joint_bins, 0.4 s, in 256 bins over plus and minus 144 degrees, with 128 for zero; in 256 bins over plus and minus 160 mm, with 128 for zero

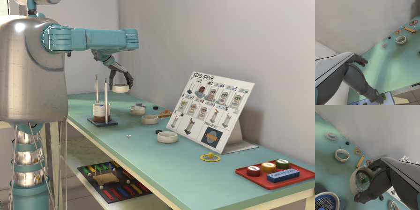R joints 96 12 -101 98 53 -91 111, 509 -25 956, -1 0 -100, 94 -35 0, 82, tips 15 0 125, 24 97 125, 6 97 125. L joints 119 94 -94 127 79 -74 35, 410 400 1099, 0 0 -100, -100 0 0, 96, tips 15 12 123, 24 -106 124, 7 -106 125. Torso joints 317. Base. Camera -676 -1533 1273, 68 70 -21, 72 -69 0

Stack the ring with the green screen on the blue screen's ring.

125 120 127 129 126 125 134 179 128 128 128 128 128 128 128 128 128 128 128 128 128 128 128 128 255 128 128 128 128 128 128 128 128 128 129 128 128 128
